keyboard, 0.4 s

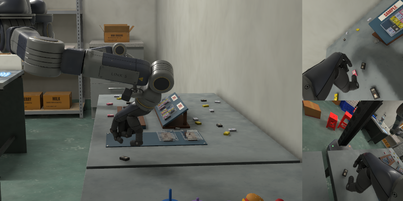R -69 367 1213, 0 100 0, -75 0 66, 18, tips 17 23 106, 17 69 108, 6 43 74, -10 40 66, -21 39 59. L -32 368 2039, 0 100 -1, -100 0 -8, 16, tips 17 -25 107, 17 -69 108, 6 -43 74, -10 -40 66, -22 -39 59. Base. Camera 407, 0 19 98, 100 0 0

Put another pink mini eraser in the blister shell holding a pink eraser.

R> f7 x1 thumb 0 2 0 index 0 0 -1 middle 0 1 0 little 0 0 1 L> d4 f5 w19
